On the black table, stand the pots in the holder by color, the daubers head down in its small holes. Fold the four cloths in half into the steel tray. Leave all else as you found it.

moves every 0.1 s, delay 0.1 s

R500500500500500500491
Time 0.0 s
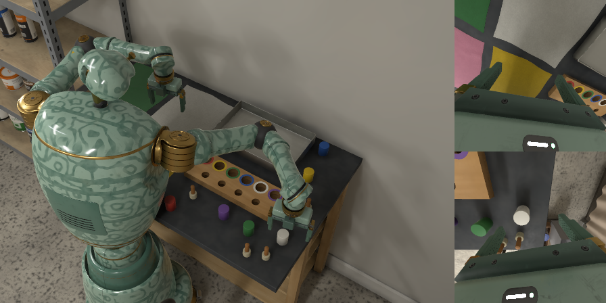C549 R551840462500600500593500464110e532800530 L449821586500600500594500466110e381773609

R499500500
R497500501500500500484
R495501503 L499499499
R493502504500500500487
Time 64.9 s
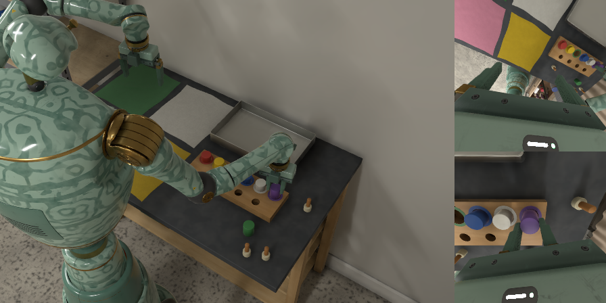C549 R545842507501600499593499464036e484788467 L438763556500600500594500465110e366697561

R499505500
R499505500
R500505500
R500505500
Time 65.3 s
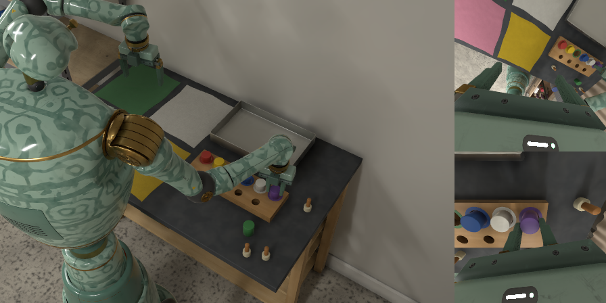C549 R545845506501600499593499464036e483788468 L437763556500600500594500465110e366697561

R500505500
R499505500
R500499500
hold
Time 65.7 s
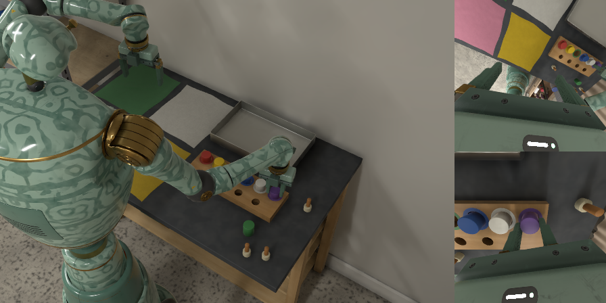C549 R545846506501600500593499464036e483788469 L437763556500600500594500465110e366697561

hold
hold
hold
hold
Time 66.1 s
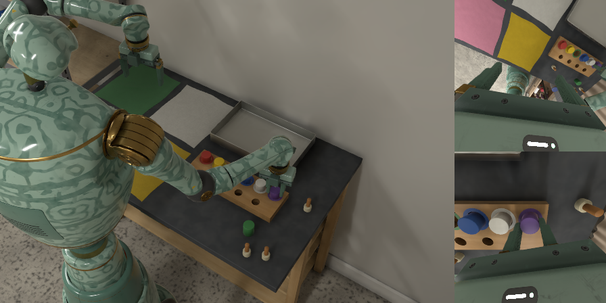C549 R545846507501600499593499464036e483788469 L438763556500600500594500465110e366697561

R500500500500500500510
R500500499500500500509
hold
hold
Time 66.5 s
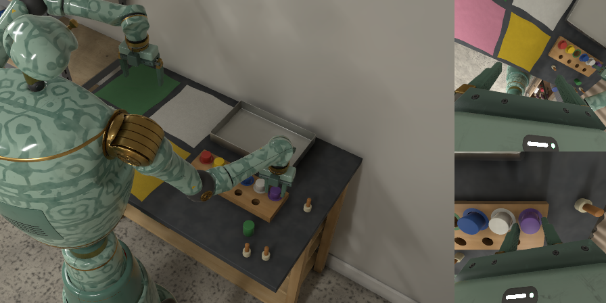C549 R545846506501600499593499464045e483788469 L438763556500600500594500465110e366697561

R499496500
R499489500
R499480499
R499473497
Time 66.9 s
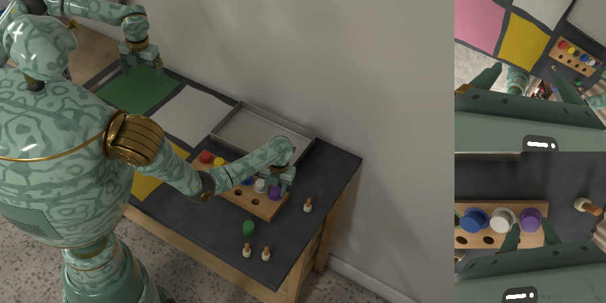C549 R545844506501600500593499464045e483788468 L438763556500600500594500465110e366697561

R494472491500500501504
R486479479e499507469
R479488469500500501504e491510460
R475496463e484511458
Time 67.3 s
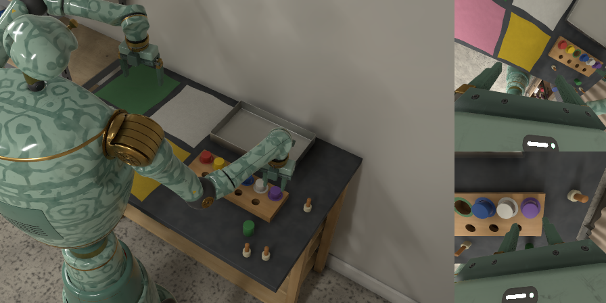C549 R542834503501600500593499464049e484789461 L438763556500600500594500465110e366697561

R473499462501500501505e480510460
R473501462
R473501463500500501504
R475502464
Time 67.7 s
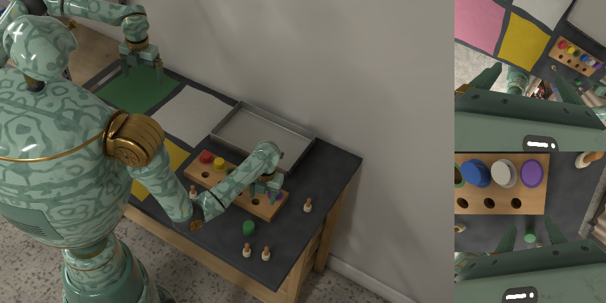C549 R532833488501600501593500464058e475794444 L437763556500600500594500465110e366697561

R478506468
R483512476e477501484
R489517485
R494516491
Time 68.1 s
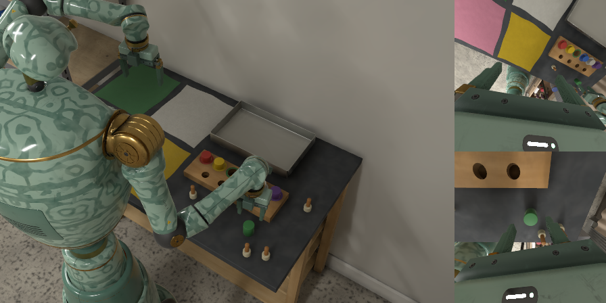C549 R523835475500600501593500465062e464795435 L437763556500600500594500465110e366697561

R496512496500500501500
R498506499
hold
hold
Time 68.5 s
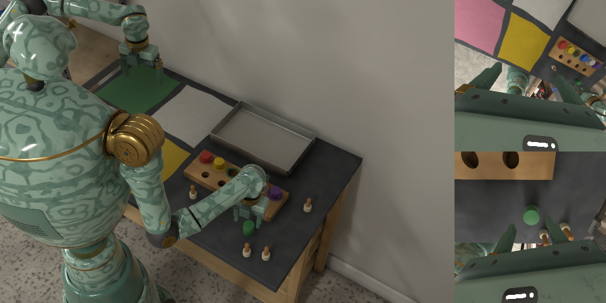C549 R521840473499600501593501465062e460796435 L437763556500600500594500465110e366697561

R500503499
R501507499500500499495
R501510500
R501512500
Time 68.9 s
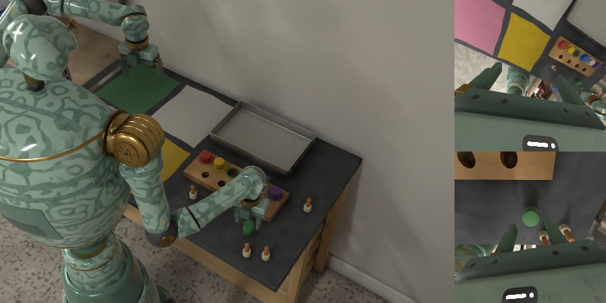C549 R521842473500600501593500464057e459796436 L437763556500600500594500465110e366697561

R501512500499499500500
R500511500
R500508500
R500506499500501500497
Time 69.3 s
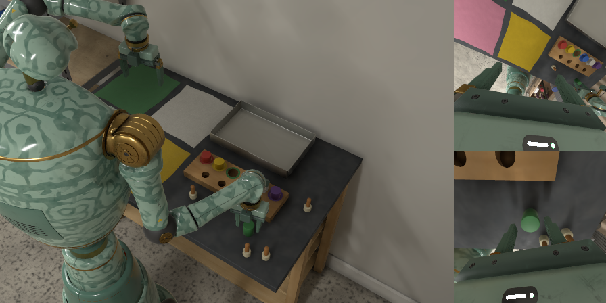C549 R522847473500600500594500465057e458796439 L438763556500600500594500465110e366697561

hold
hold
hold
R499500500500500500465
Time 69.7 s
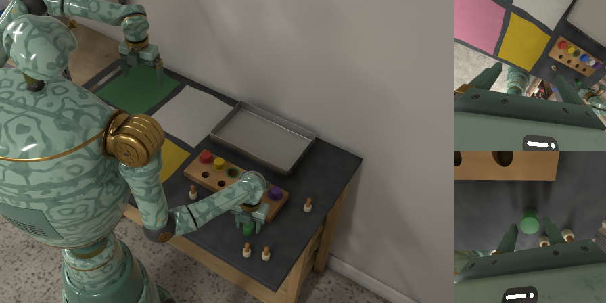C549 R522849472500600500593500464054e457797440 L437763556500600500594500465110e366697561

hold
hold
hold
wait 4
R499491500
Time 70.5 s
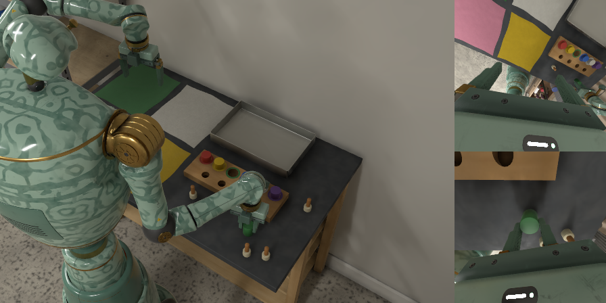C549 R522849472500600500593500464035e457797440 L437763556500600500594500465110e366697561

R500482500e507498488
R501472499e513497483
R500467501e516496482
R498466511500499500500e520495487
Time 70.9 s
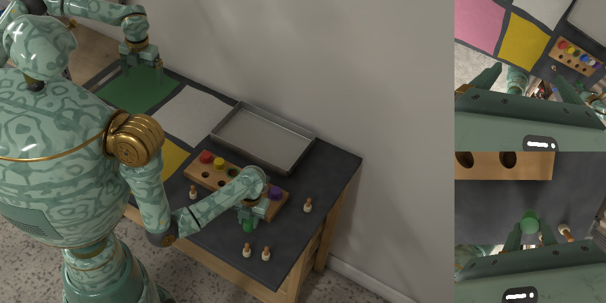C549 R522840473500600500593499464037e459796436 L437763556500600500594500465110e366697561

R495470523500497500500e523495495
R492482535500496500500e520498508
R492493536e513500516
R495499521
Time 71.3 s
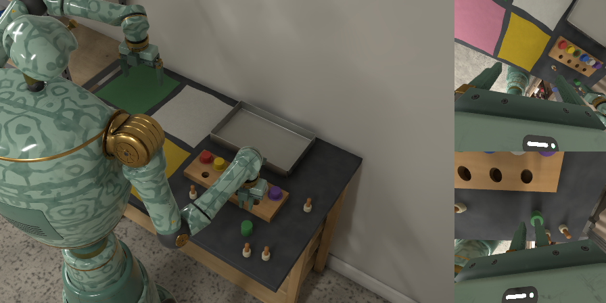C549 R519830483501600499595499468019e467794434 L437763556500600500594500465110e366697561

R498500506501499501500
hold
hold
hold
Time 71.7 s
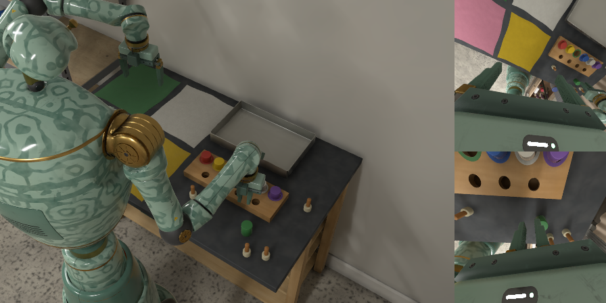C549 R518831487500600500595500469019e469794437 L437763556500600500594500465110e366697561

R501501495500501500510
R501502488500501500526
R502504482500502500500
R503506478500502500518
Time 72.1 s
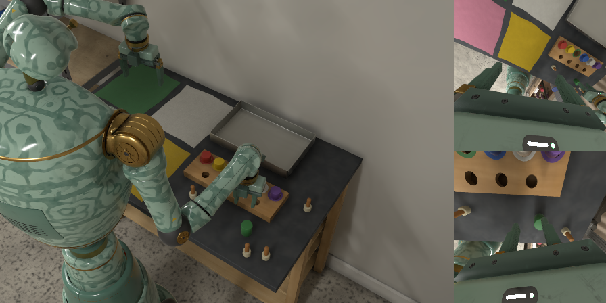C549 R519831484500600500595500468045e468795436 L437763556500600500594500465110e366697561

R503509477500503500500
R502512478
R502515484
R501516491e490502503
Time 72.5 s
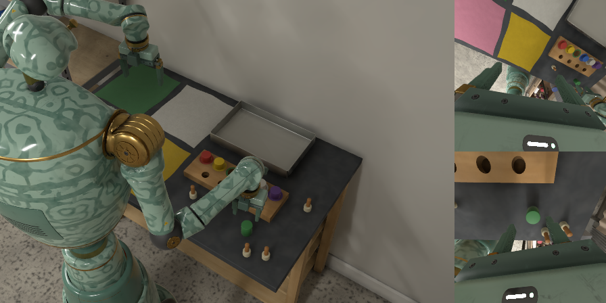C549 R520836474500600500594500465063e462795434 L437763556500600500594500465110e366697561

R500514497e493501504
R500510498e495501503
R500505499
hold
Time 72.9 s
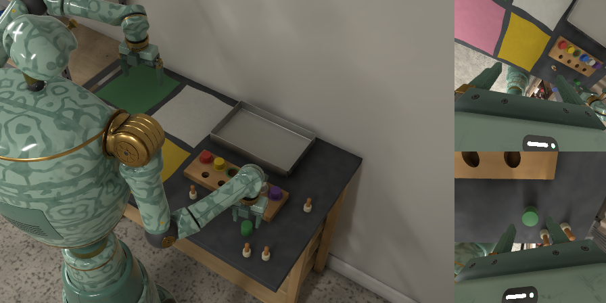C549 R520841473500600500594500465063e459796435 L437763556500600500594500465110e366697561

R500500500
hold
R500500500500501500497
R500503500
R500507500500500500493
R500511501
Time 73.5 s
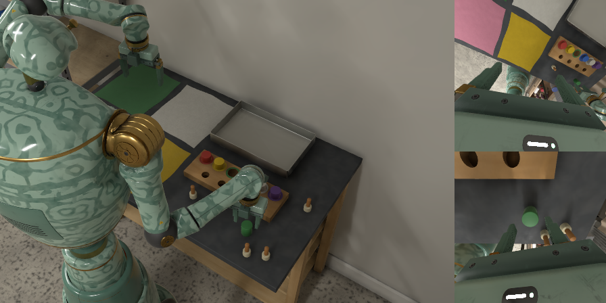C549 R520842473500600500593500464060e458796436 L437763556500600500594500465110e366697561

R500513501500500500496
R500513501
R500511500
R500509499
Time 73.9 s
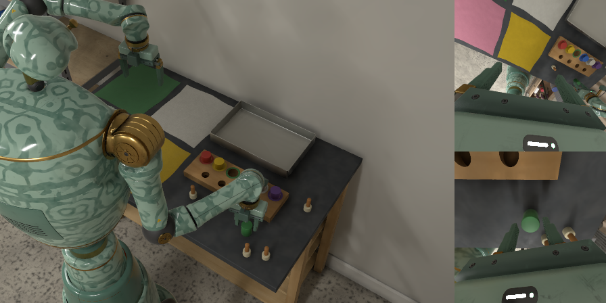C549 R520847473499600500593501464050e457797440 L437763556500600500594500465110e366697561

R499506499
R499503500
R500501500500500499497
hold
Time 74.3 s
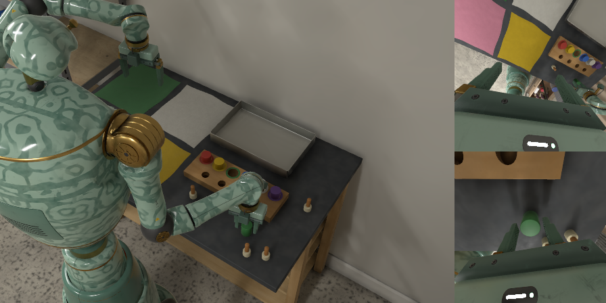C549 R520850473500600500593500464050e455797441 L437763556500600500594500465110e366697561

R500499500500500500489
hold
hold
hold
